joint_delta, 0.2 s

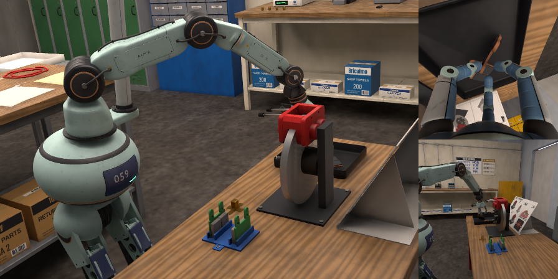R joints -48 64 61 -8 33 5, 472 544 82, 21 23 -95, 64 70 31, 26, tips 0 -22 147, 18 10 147, -18 11 147. Torso joints 300. Base. Camera 1156 -986 749, -56 75 -36, 82 56 -10

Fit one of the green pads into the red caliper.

R500485516500498501501t500500500i500500500m500500500 B500500500
